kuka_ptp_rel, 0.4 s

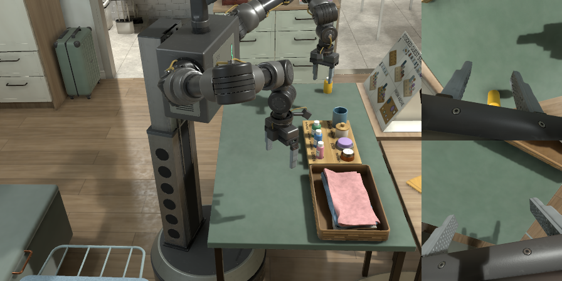R joints 122 39 -117 132 -69 15 127, 411 -259 193, 0 0 -100, 80 -60 0, 110. L joints 120 57 -124 122 -74 9 45, 429 390 148, 0 -1 -100, -96 29 0, 59. Torso joints 727. Base. Camera 696 -1444 1081, -34 76 -56, 93 37 -6

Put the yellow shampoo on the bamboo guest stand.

R: PTP_REL {A1 0.04, A2 -0.05, A3 0.03, A4 0.04, A5 -0.01, A6 0.04, A7 0.09}
L: PTP_REL {A1 0.79, A2 4.79, A3 -1.65, A4 -4.95, A5 -1.62, A6 -0.43, A7 -23.62}
L: GRIP(58.7)
